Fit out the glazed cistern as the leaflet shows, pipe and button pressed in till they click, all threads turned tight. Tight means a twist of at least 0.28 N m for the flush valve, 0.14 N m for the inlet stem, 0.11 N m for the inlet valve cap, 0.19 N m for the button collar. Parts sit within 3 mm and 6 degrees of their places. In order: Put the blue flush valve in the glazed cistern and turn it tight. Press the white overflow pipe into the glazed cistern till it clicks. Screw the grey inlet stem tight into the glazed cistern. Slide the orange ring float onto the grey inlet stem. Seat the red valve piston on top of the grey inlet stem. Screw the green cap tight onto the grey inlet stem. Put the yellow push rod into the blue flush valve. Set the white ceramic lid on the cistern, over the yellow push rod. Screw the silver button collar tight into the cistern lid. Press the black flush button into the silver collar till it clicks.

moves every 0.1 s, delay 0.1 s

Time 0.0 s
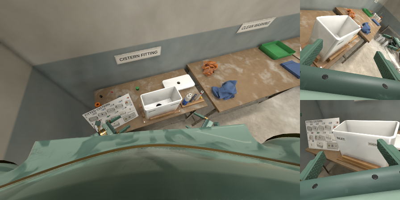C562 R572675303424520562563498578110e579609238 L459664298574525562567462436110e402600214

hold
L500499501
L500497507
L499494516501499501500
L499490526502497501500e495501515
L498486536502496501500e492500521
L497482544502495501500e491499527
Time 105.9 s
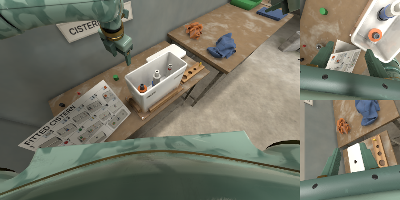C562 R605537368526558577552559438041e631534272 L467578345492597524583519448068e408523301

L452473515513486500500
L452474514513486499500
L452474514513486498500
L453473514513486498500
L452473514514486498500
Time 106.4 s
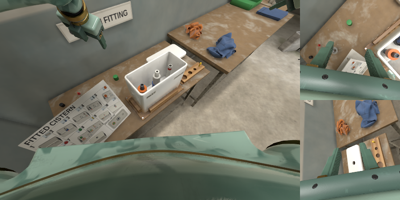C562 R605536367527558577553558438041e631534272 L441563353486589543594526477068e391518290

L453474514514487497500
L452474514514488496500
L452473514515488495500
L453473513515488495500e483502478
L453473513515488495500e485502479
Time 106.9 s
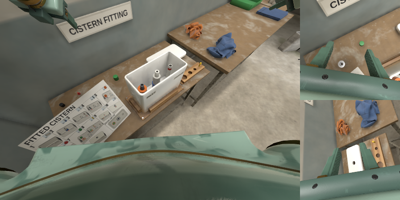C562 R605536367527558577553558438041e631534272 L416549361480577561598520506068e379520277

L456474513515489495500e487503481
L462478511515490494500
L468481509515491493500
L478487506512493494500
L486490504509494496500
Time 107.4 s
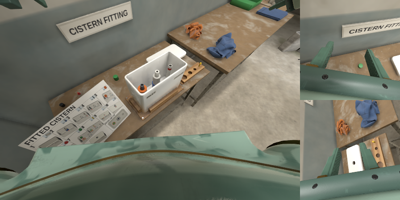C562 R605536367527558577553558438041e631534272 L395538368475561575596504528068e372522268

L493495502
L498499501502499500500
L500500500
hold
hold
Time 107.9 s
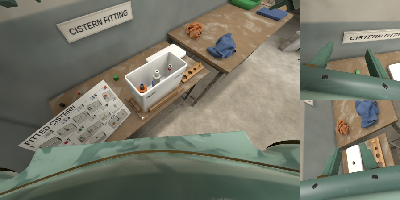C562 R605536367527558577553558438041e631534272 L393536369474557578595500532068e371523266

hold
R500501499 L500501499
R500505500e500507501 L500505500e500510502
R500511500e500514502 L500512500e499520504
R500518501e500521504 L500518501e499526505
R500522501e500525504 L500522501e499529504
R500526500e501527503 L500527500499500500500e498532504
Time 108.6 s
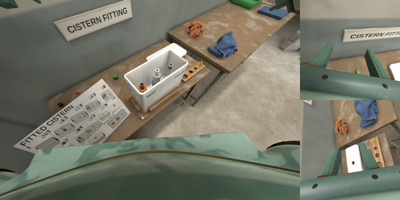C562 R605536366527558577553558438041e631535272 L393536368474557578595500532068e370525266

R500527500e501526501 L500527500e498532504
R500524500e501522501 L500523500e498527503
R500519500e501519502 L500518500e498522502
R500518499e501520503 L500519499e498523503
R500521500499500500500e501522502 L500522500e497526503
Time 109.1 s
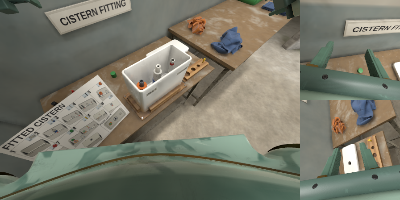C562 R606539363527558577553558438041e632537269 L393538364474558577595500532068e370529264

R500521500e501521502 L500522500e498526503
R500518500e501519502 L499517500e498522503
R500517499e501519502 L500517499e498521503
R500518499e502519502 L500518499e498522503
R500521500e502521501 L500521500e498525503
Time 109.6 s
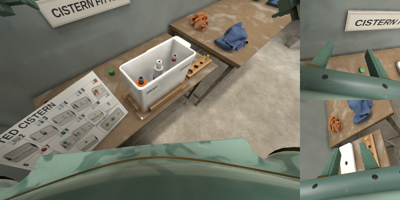C562 R606538359527558577553557438041e633537266 L393538360474558577595500532068e369531262

R500519500e502519501 L500518500e498523503
R500517499e502518501 L500517500e498521503
R500517499e502519501 L500517499e498522503
R500517499e502518501 L500517499e498522503
R500517499e502518501 L500517499e498522503
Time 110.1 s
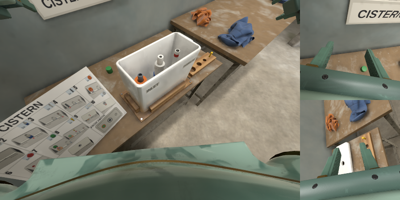C562 R606538354527558577553557438041e634536262 L394538356474558577595500532068e368533259

R500516499501500500500e502518501 L500516499e498522503
R500513499e501518502 L500513498e498522504
R500507498e501515503 L500507498501500500500e499518504
Le499509502
L500499499
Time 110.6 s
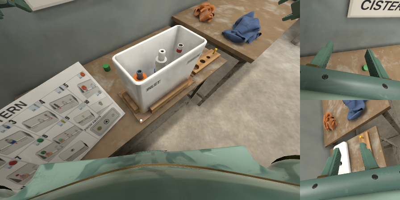C562 R607536349527558577553558438041e635536258 L394536350474557578595500532068e368534256

R501499499
hold
hold
L500501500
L499507501498500498500
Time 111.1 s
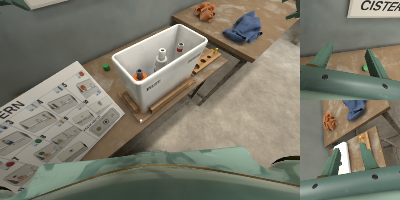C562 R607535348527558577553558438041e635535258 L394535350474557578595500532068e368534256

L498521504493498495500
L496540507487496490500e503500507
L493558507482494486500e503500507
L490571504478490482500e504501509
L487581498475486480500e505502511
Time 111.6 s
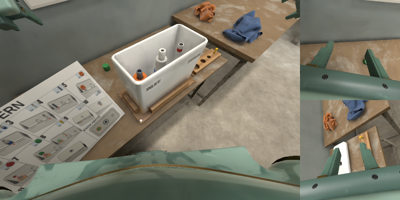C562 R607535348527558577553558438041e635535258 L392551353479573565592494538068e368535258

L482583491475481480500e506501512
L477580484476477481500e506501512
L471571479478473483500e506500511
L466562477481471486500e506500511
L462548478485471490500e506500509
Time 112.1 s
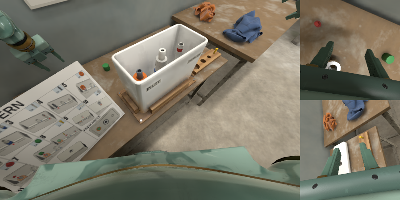C562 R607535348527558577553558438041e635535258 L381594347494598520567489573068e372535265

L462534480489473494500e506499509
L464523483493476497500e505497508
L470515487496481500500e503498505
L480508492498487501500e502499503
L490503496
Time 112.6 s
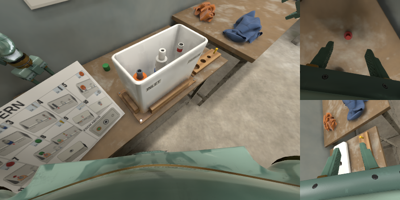C562 R607535348527558577553558438041e635536258 L362612338500600501525499597068e375535269

L496500498500498500500
L499500499
hold
hold
L502504501500501500468
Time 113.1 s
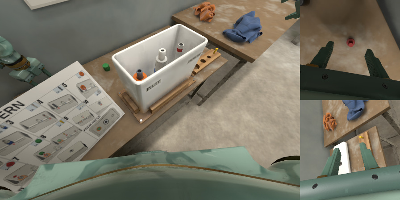C562 R607535349527558577553558438041e635536258 L359613337500600500519500598068e375535269

L503509501
L502515501
L501518501
L500517500500500501500
L500512500
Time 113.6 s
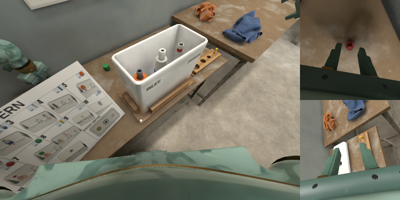C562 R607535349527558577553558438041e635536258 L360620337500600500520500598036e376538271

L500506499
hold
hold
L500499500500500500464
hold
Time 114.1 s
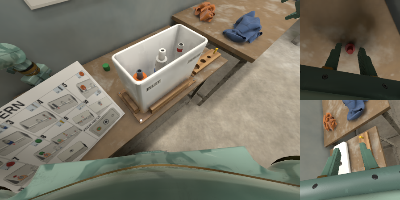C562 R607535349527558577553558438041e635536258 L360622337499600500520500598033e377540272

hold
hold
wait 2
L500494500
L501487500
L503477499
